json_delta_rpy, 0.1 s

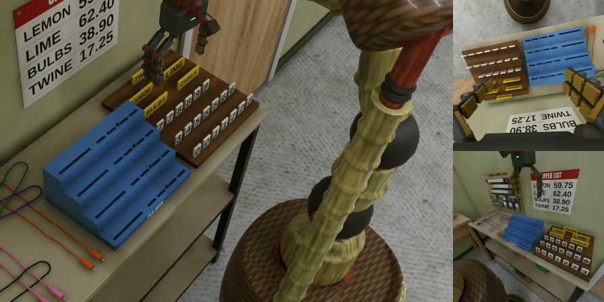R 500 37 347, 0 0 -100, -8 100 0, 132. Camera -227 766 1302, 39 -52 -76, -66 -73 17

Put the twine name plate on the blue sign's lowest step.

{"arm": {"position": {"x": 5.9, "y": -3.6, "z": -6.1}, "rotation": {"roll": 0.0, "pitch": 0.1, "yaw": 4.2}, "grip": 0.70}}
